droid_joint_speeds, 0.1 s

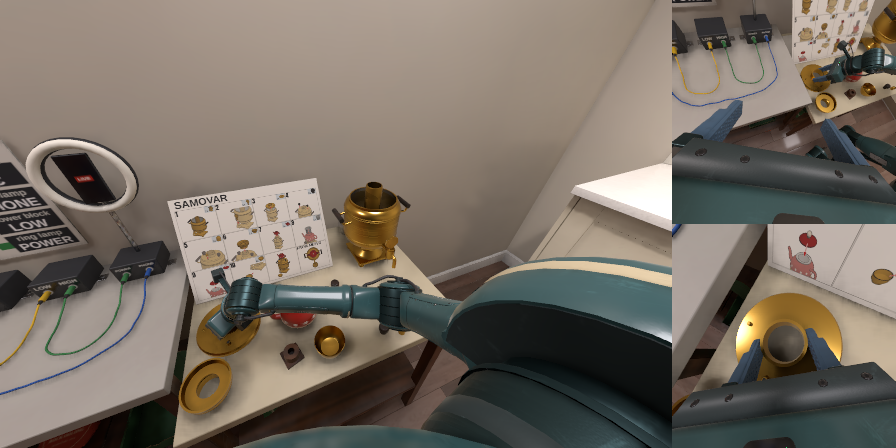R joints 42 16 -63 90 -155 67 34, 527 9 31, 50 27 -82, 47 -88 -1, 59. L joints -6 63 39 123 -83 86 -17, 389 353 316, 53 -48 -70, -67 -74 0, 110. Torso joints 325. Base. Camera 103 -48 569, 68 -44 -58, -55 -84 0

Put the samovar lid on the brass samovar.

[0.13, 0.03, 0.07, 0.24, 0.12, 0.29, 0.02, 0.55, 0.00, -0.01, 0.02, 0.01, 0.00, 0.01, 0.00, 0.00, 0.000, 0.000, 0.000, 0.00]
